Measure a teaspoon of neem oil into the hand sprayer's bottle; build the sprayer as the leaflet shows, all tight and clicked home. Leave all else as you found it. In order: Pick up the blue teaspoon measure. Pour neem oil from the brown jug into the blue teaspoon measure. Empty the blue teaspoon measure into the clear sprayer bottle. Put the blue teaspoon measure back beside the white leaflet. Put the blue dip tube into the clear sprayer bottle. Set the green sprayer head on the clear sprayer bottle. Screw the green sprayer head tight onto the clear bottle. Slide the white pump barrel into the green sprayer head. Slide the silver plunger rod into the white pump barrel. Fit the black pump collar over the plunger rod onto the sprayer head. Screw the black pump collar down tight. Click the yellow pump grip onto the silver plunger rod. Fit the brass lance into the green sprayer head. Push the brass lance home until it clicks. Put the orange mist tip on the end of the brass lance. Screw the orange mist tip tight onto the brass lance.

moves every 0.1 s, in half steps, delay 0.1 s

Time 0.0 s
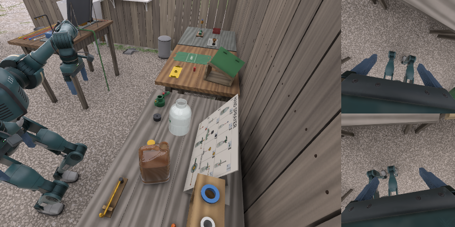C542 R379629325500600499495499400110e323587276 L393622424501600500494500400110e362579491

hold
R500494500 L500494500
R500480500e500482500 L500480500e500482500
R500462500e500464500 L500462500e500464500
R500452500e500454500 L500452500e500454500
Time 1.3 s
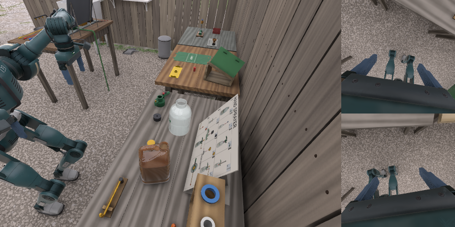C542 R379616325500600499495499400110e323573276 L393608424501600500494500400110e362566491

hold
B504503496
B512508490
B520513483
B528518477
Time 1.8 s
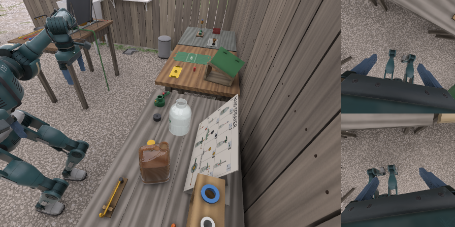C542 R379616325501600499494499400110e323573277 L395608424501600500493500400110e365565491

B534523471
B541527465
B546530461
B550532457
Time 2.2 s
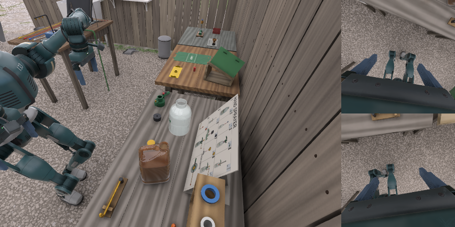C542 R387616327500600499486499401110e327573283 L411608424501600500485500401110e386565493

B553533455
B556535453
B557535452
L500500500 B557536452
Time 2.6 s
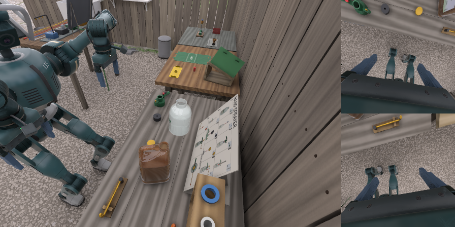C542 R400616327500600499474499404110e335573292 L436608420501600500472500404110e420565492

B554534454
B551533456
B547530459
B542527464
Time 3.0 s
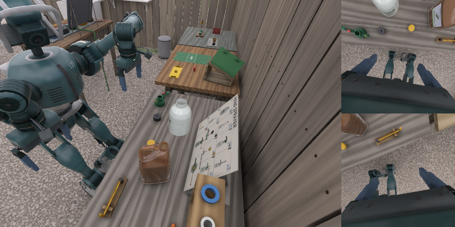C542 R412616326500600499462499408110e344573299 L459608414501600500461500408110e456565486

B536523469
B530519475
B523515481
B514510487
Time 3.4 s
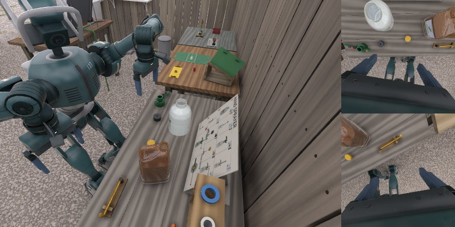C542 R422616323500600499452499412110e350573304 L479608406500600500451500413110e480565479

B507505493
hold
hold
hold
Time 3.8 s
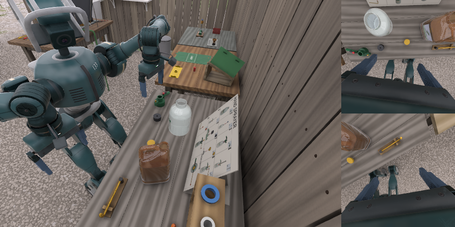C542 R425616323500600499450499413110e352573305 L483608404500600500449500414110e486565477

hold
L510500509500500500480
L524502522499498499460
L543504542497496497500
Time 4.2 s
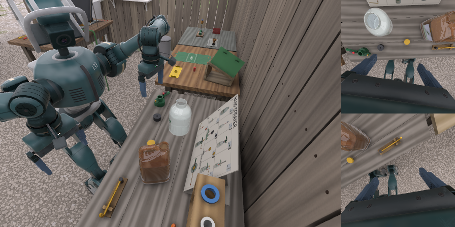C542 R424616322500600499450499413110e352573305 L483608404501600500449500414107e486566478

L560506558497494494460
L578510575497494494461e500528574
L588516584495494493460e496532578
L593520588497492492465e493536578
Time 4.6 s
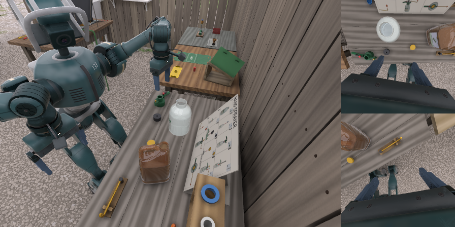C542 R424616322500600499450499413110e352573305 L495610416504600498452500412071e487570490

L591526587497492492500
L588536584497492492500
L582544579497492492500
L574552571497492492500
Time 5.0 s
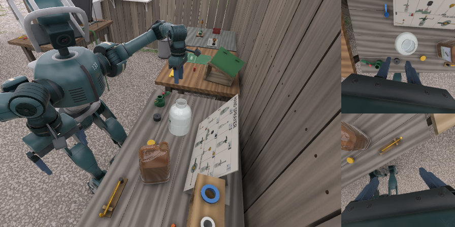C542 R424616322500600499450500413110e352573305 L514615434509599495457500410036e485579505

L565558560498492493500
L551558547498494493500e490528532
L537552534498496496500
L521538519498498496500
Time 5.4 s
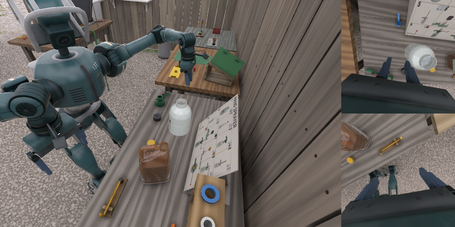C542 R425616323500600499450499413110e352573305 L527627448514599494462500408036e483588514

L512526511
L504514504499498499500
hold
hold
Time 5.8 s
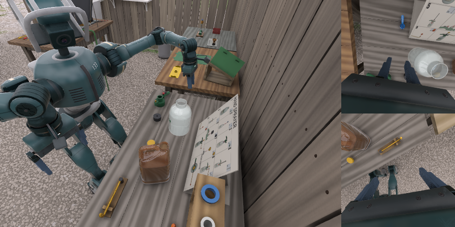C542 R424616322500600499450499413110e352573305 L530633451516599493463500407036e482590517

hold
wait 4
L497506503500502497500
L500516506500504494503
L512534505497508492500
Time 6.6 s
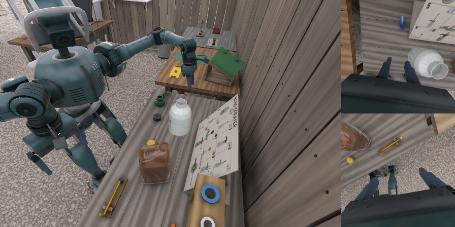C542 R424616322500600499450499413110e352573305 L530634451517598493462500407036e482591517

L531550499494510489503
L553568487492512485500
L573578474491514481500
L582584464491516481500
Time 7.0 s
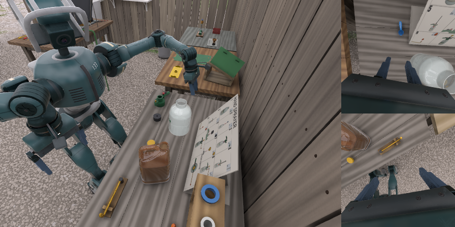C542 R424616323500600499450499413110e352573305 L538645450525596488455500410040e482595519

L586586460489516482500e528516461
L580580460489514482500e528516458
L572574463489512482500
L558566467489512485500
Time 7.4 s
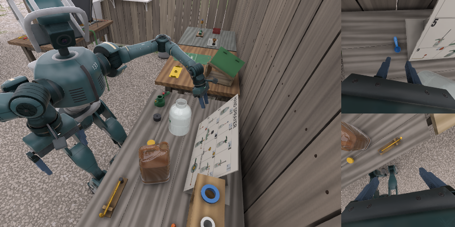C542 R425616322500600499450499413110e352573305 L555663442535591478446500416040e488599511

L547556473492510488500
L532536483494506492500
L519522488497504494500
L510510495
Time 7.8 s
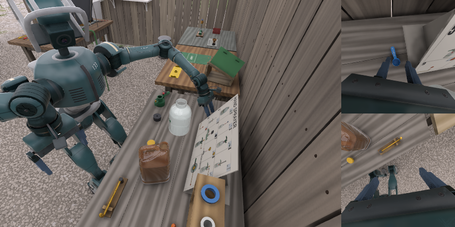C542 R425616322500600499450499413110e352573305 L563673437540587471441501420040e491604504

L503504497499500499500
L500500500
L500500500
hold
L500508500
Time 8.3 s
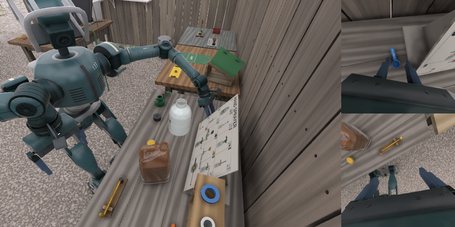C542 R424616322500600499450499413110e352573305 L564674437540587471440500420040e492605504

L500518500
L501530499
L503538500500498500500
L503540500
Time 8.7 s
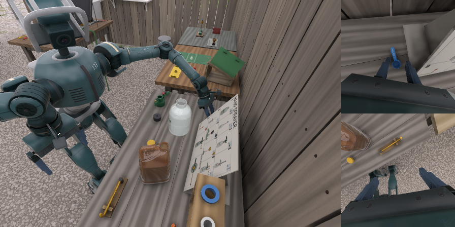C542 R424616322500600499450499413110e352573305 L564677436540587471440500420040e492606503

L501536501
L499524499
L500514500
hold
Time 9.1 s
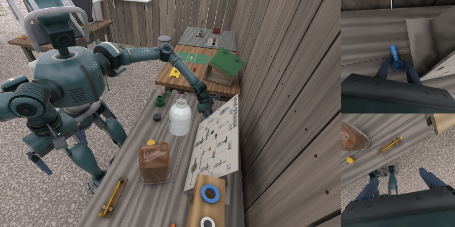C542 R425616322500600499450499413110e352573305 L565685436540587471441500419040e493609501

hold
hold
L500502500
L500506500
L500510500
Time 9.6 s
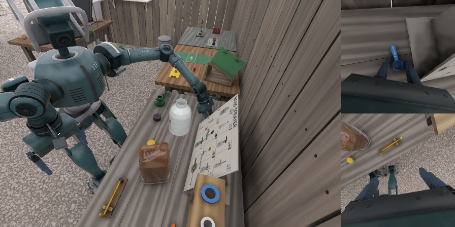C542 R424616322500600499450499413110e352573305 L565685436540587471441500419040e493609501

L500510500
L500500500
hold
hold
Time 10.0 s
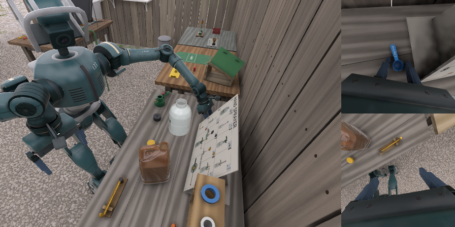C542 R424616322500600499450499413110e352573305 L565686436541587471441501419040e493610501

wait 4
L497498500
L497496500499500501496
L500496500
hold
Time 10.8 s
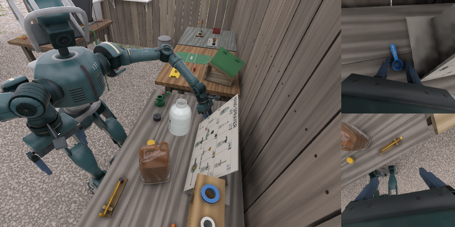C542 R424616322500600499450499413110e352573305 L564686436540587471441500419040e493610501

L500500500500500500496
hold
L500500500499500499496
hold
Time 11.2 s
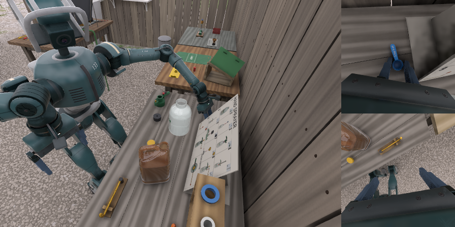C542 R424616322500600499450499413110e352573305 L564686437540587470441500419032e493610501

L500500500500500500496
hold
hold
hold
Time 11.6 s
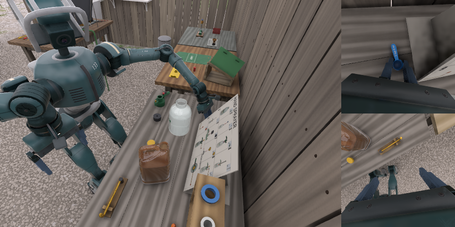C542 R424616322500600499450499413110e352573305 L564686436540587470441499419026e493610501

L500500500500500500496
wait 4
L501500501
hold
hold
hold
L500496503
L500488506
L501480517500496500500
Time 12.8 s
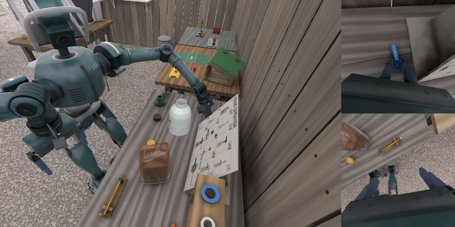C542 R424616322500600499450499413110e352573305 L565686437540587470441499419026e493610501

L501476531500490500500
L505476551500478500500
L505478565500466500500
L504484575500452500500
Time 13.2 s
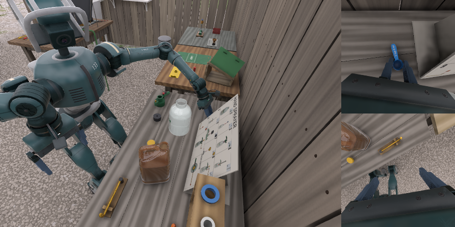C542 R424616322500600499450499413110e352573305 L565681443543586473448500415026e491607506

L502490581501440501500
L496496578501428501500
L489498568500420500500
L480500560500414500500
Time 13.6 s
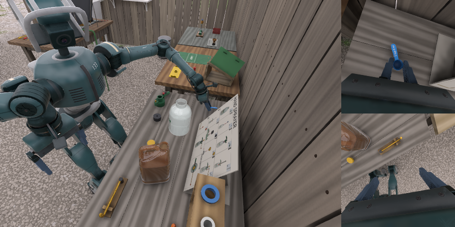C542 R424616323500600499450499413110e352573305 L565678459550587493487500401026e487606512

L474502549500414500500
L465502538501414501500e516494471
L459502530501414501500e518492465
L454502520500414500500
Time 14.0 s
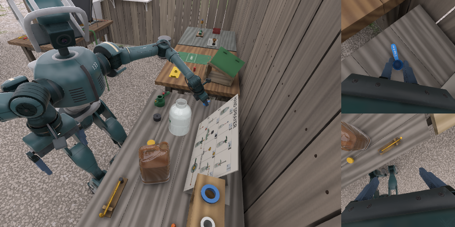C542 R424616323500600499450499413110e352573305 L560678470545586523546500411026e489605510

L450504513500414500500
L446506502500414500500
L444508492500414500500
L447512484499418501500
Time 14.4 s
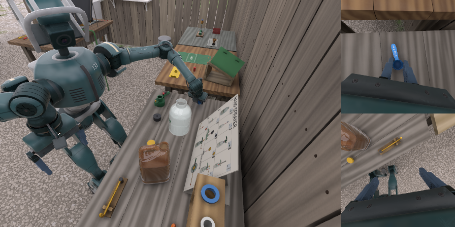C542 R424616323500600499450499413110e352573305 L549679473524586545589499455026e492606503

L454516479499424501500
L464518477500440500500
L472518480500456500500
L485514486500474500500
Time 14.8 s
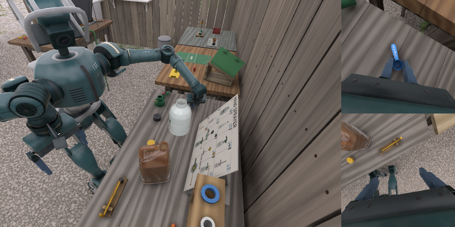C542 R425616322500600499450499413110e352573305 L540682469497586550600499507026e495609494

L494510495500486500500
L497506497
hold
hold
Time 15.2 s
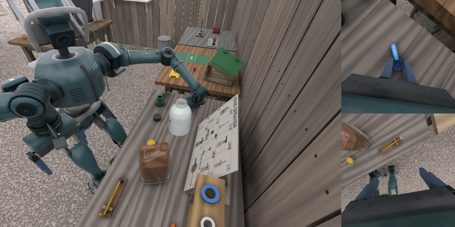C542 R425616322500600499450499413110e352573305 L537684467491586550598499520026e496611492

hold
L501502501
L501506501
L500512500
L500512500
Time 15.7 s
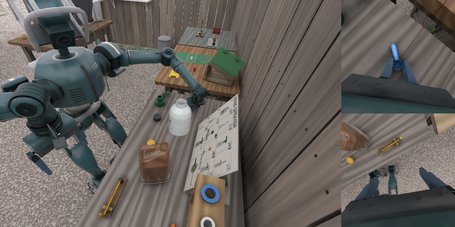C542 R424616322500600499450499413110e352573305 L538685467491586550598499520026e496611492

L500500500
hold
hold
hold
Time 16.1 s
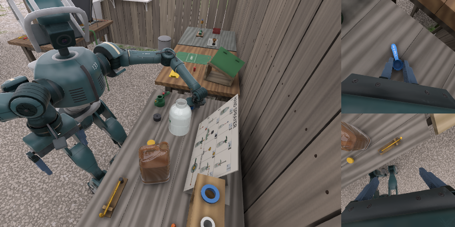C542 R424616322500600499450499413110e352573305 L537685467491586550598499520026e496611492

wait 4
L500500500500500500510
L500500500500500500506
L500500500500500500507
L500498500
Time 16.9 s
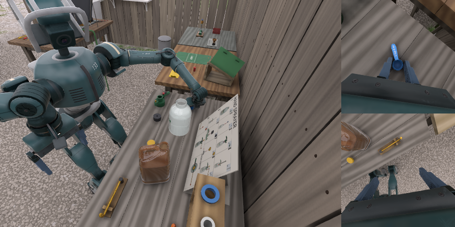C542 R424616322500600499450499413110e352573305 L537685467491586550598499520032e496611492

L500492500
L500484500496498499500
L499474501490496496500
L496476504476492491500
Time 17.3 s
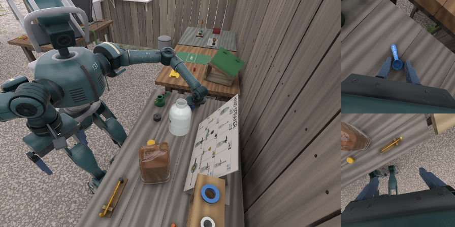C542 R425616322500600499450499413110e352573305 L538683467491587548598498521037e496611493

L492484509458486483500
L489492512444480478500
L489496512435478473500
L489498512429476470500
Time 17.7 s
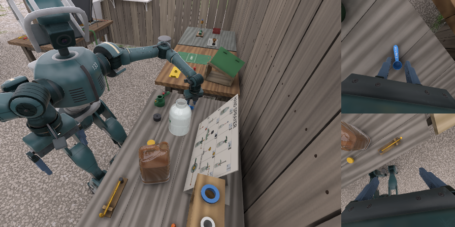C542 R424616323500600499450499413110e352573305 L536680469500599517594494532037e489608510

L491496513427476470500
L492492514428478472500
L493490513432480473500
L495492512444482478500
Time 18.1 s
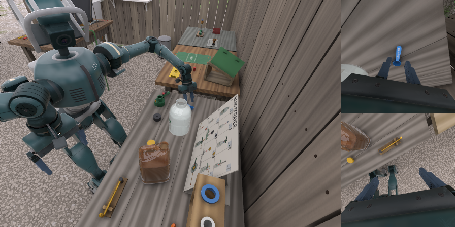C542 R424616323500600499450500413110e352573305 L534679472523592469586495550037e469609533

L496494510461486483500
L499496507477492490500
hold
hold
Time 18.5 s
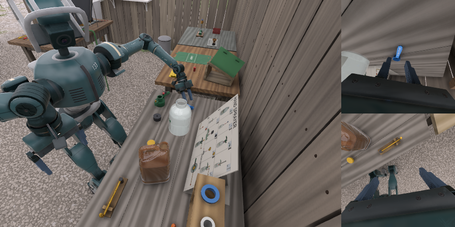C542 R424616322500600499450499413110e352573305 L533677473536579450582500558037e457608541

hold
L499508499
L497516497
L498526496
L498530496
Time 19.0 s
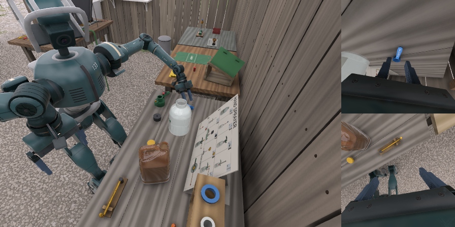C542 R424616322500600499450499413110e352573305 L533679473535579450582500558037e457608541

L500526497
L500516500
L500508500
hold
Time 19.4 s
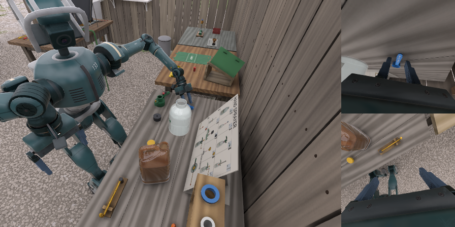C542 R424616322500600499450499413110e352573305 L533684472535579450582500558037e459609540

hold
hold
L500502500
L500506500
L500510500
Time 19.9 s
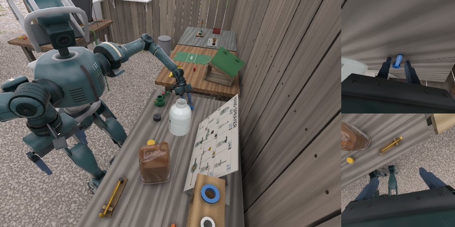C542 R424616322500600499450499413110e352573305 L532685472535579450582500558037e459609540

L500510500
L500510500
L500500500
hold
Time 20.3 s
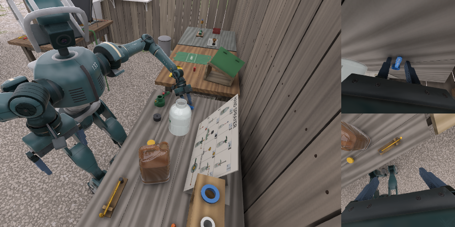C542 R424616322500600499450499413110e352573305 L532686472536578449582500558037e460609540

hold
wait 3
L500498500
L500496500500500500463
hold
